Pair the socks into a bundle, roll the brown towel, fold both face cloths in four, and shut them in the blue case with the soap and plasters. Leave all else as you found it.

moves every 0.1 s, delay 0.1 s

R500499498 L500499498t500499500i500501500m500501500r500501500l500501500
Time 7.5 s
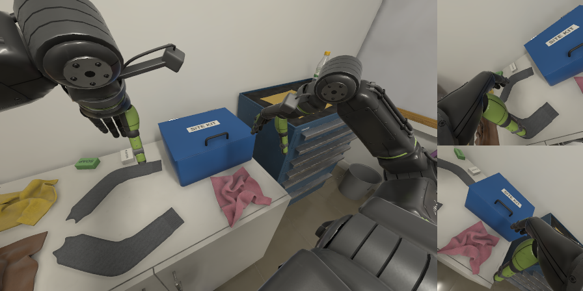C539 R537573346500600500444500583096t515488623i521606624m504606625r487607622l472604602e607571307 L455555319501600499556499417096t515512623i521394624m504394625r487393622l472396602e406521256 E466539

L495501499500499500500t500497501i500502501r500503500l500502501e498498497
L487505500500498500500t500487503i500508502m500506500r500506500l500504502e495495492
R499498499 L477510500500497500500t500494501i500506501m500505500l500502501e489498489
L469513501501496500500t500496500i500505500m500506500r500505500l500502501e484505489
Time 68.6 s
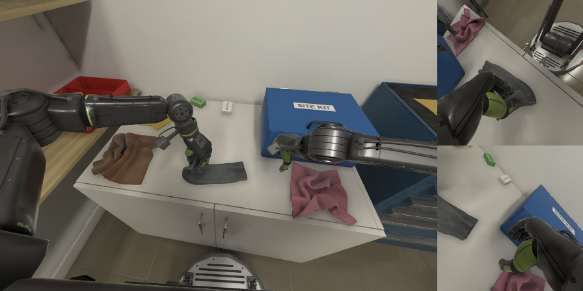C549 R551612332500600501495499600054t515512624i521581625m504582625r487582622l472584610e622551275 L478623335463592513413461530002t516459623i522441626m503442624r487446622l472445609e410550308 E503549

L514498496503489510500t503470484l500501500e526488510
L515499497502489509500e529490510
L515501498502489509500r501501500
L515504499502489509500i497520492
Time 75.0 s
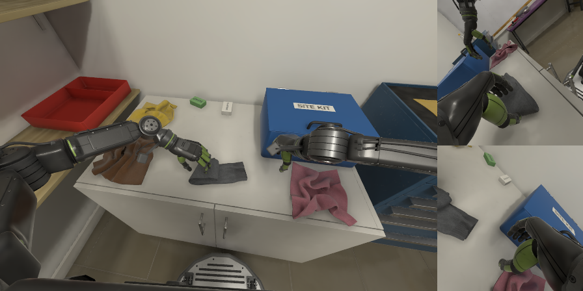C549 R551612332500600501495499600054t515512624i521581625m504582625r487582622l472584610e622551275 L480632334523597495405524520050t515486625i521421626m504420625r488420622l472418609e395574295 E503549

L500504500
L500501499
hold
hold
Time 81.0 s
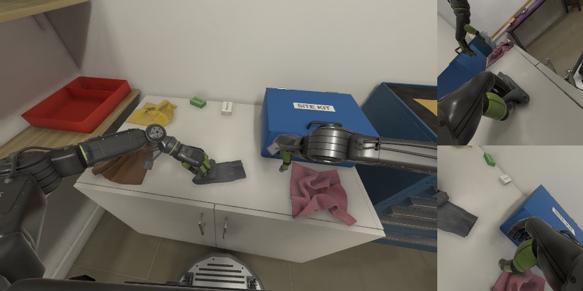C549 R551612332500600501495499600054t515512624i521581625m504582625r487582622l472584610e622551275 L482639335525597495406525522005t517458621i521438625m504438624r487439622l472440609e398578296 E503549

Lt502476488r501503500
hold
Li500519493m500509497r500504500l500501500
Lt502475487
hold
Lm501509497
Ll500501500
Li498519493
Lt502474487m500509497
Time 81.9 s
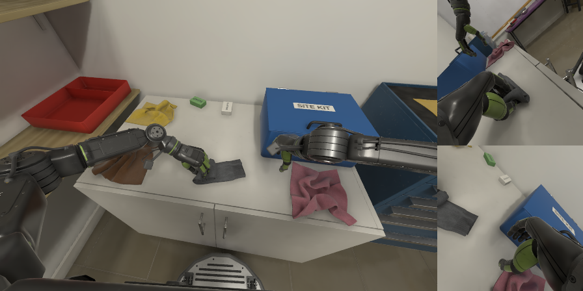C549 R551612332500600501495499600054t515512624i521581625m504582625r487582622l472584610e622551275 L482639335525597495406525522005t518459622i522438625m505439625r487441623l472442609e398577296 E503549

Lr501503499
Li499520493m500510497
Li499520492r500503499
Lt502474486i499521492m500510496r500504499l500501500
Lt502473486
R501497499 L499500499500500503500
R504495498 L500495499501499505500
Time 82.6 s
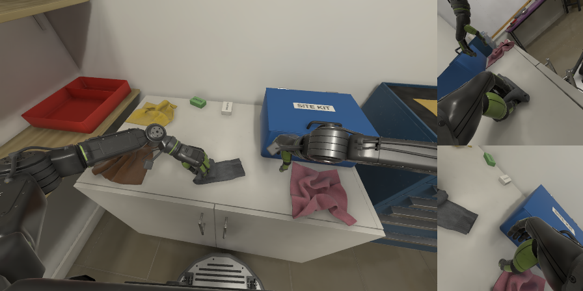C549 R551612333500600501495499600054t515512624i521581625m504582625r487582622l472584610e622551275 L482639335525597495406525522004t518459622i521438626m504440625r487443622l472443609e398577296 E503549

R507492498 L503490499502497508500
R509490497 L504485499502496511500
R510488495 L507481500502496512500
R512488495 L508481500502495513500
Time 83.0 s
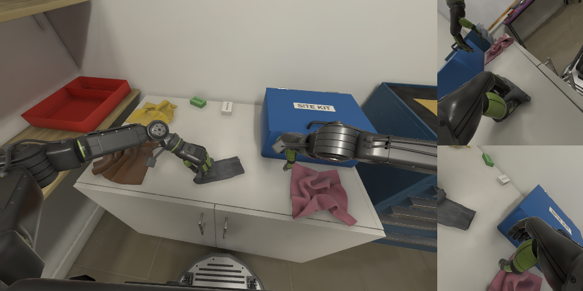C549 R554609332500600501495499600054t515512624i521581625m504582625r487582622l472584610e624550272 L483635334514599497403514519004t518458622i521439626m504441625r487444622l472443609e398572298 E503549

R512489496 L509483499502495514500t502473486m501509496l501501500
R511489496 L510485500502495514500
R511489496 L512487500502494514500e520476516
R511490496500500499500 L513489500501493513500e523476516
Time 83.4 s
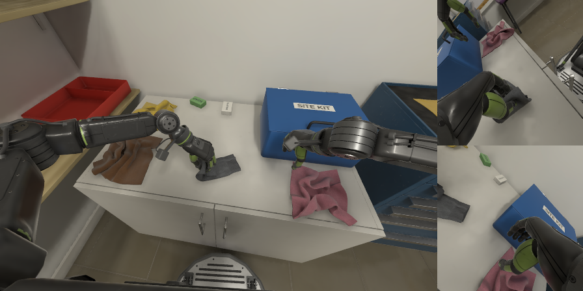C549 R559605330500600501495499600054t515512624i521581625m504582625r487582622l472584610e627549266 L486629335494600500401494512003t517458622i521439626m504441625r487444622l473444609e403562304 E503549

R511490496 L513490500501494513500t502472486
R511489496 L513492501501494513500
R512488496 L514494501501493513500i499520492r500502500
R512488495 L515495501501493513500t502472485m500510496
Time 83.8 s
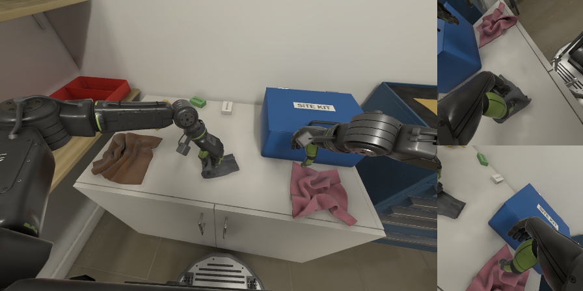C549 R564600329501600501495499600054t515512624i521581625m504582625r487582622l472584610e629548260 L491624335474597500403474503003t517458623i521439626m504441625r487444622l473444609e413553310 E503549

R512487495 L516496502500493513500
R513487495 L517497503499493513500i497520492
R513488495 L517500503499494513500
R513487495 L518503503499494514500t502471485r500502499l500501500
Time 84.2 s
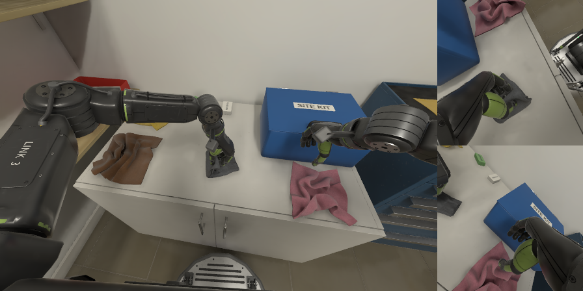C549 R570595327500600501495499600054t515512624i521581625m504582625r487582622l472584610e631548254 L497623337456590495411456493003t517459623i523440626m503441625r487445623l473444609e429548315 E503549

R513487496 L518505503499494513500
R514487496 L518508503498494513500i498520492
R512488495502501500500 L515511502498495511500r501502499
R510490495504503500500 L513511502499497508500
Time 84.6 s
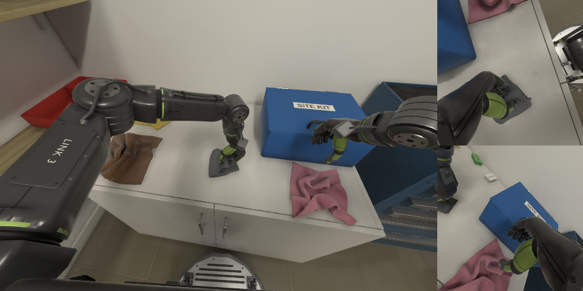C549 R576590325500600501495499600054t515512624i521581625m504582625r487582622l472584610e633548247 L504625338439579488423438487003t517459623i521440626m503441625r487445622l473445609e448549317 E503549

R507493495507504500500 L509510502500498506500
R505494495510505500500 L506510501500498504500e520514497
R503495495511505500500 L504508501500499503500e513516497
R502497496509505500500 L502506500e507514498
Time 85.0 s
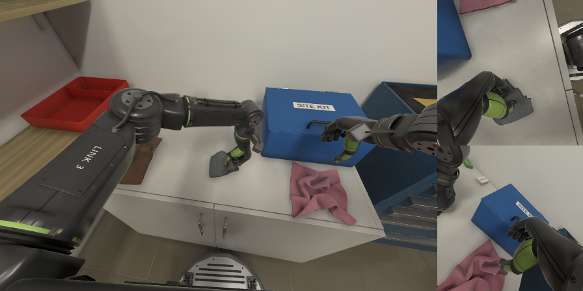C549 R580587324500599511500489599054t515512624i521581625m504582625r487582622l472584610e634550240 L509630339432572484430430485003t516459623i520440626m503442625r488445622l473445609e459554316 E503549

R500498497505503500500 L500503500
hold
hold
hold
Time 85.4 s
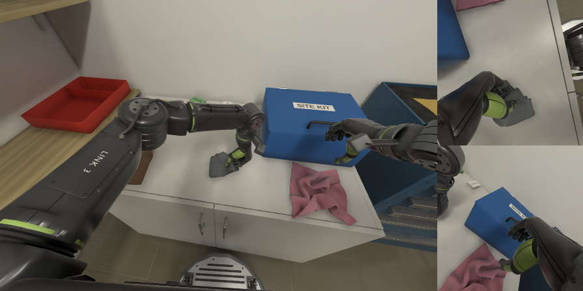C549 R581587323501598519505481598054t515512624i521581625m504582625r487582622l472584610e634551236 L509632340431571484431429485003t516459623i520440626m503442625r488445622l473445609e461558315 E503549

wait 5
Lt503473487i500519493m501509497
Lt502478490i500516494m501508497
Lt501480491i499515494m501507497e502505500
L500498499t500485494i498512496m501505498r500501500l500499500
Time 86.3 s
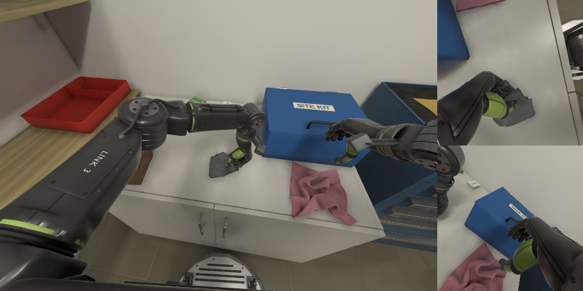C549 R581587323501598519505481598054t515512624i521581625m504582625r487582622l472584610e634551236 L509632340431571484431429485003t517459623i522441626m504442625r488445622l473445609e461558315 E503549

Lt499498498i499504498m500500499r500496500l499494500e500507499
L500498499t498507501i500499500m500497500r500493500l499491500
L500498499t498509501i500496500m500495500r500491499l499491500e501507499
L502497500t499511501i500494500m500494500r500493500l501493500e505506499
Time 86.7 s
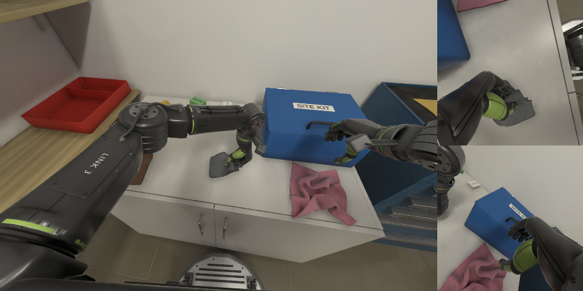C549 R581587323501598519505481598054t515512624i521581625m504582625r487582622l472584610e634551236 L510632340431571484431429485010t516465624i521440626m504439625r488440622l472438609e460561315 E503549

L503496500t499509500i500494499m500495500r500495500l501495500e504506498
L505493500t500506500i500495500m500495500r500495500l501495500e506503498
L507491501500500499500t500504500i500495500m500495500r500495500l500494500e507501498
L510486502501500496500t500503500i500495500m500495500r500495500l500494500e503501499
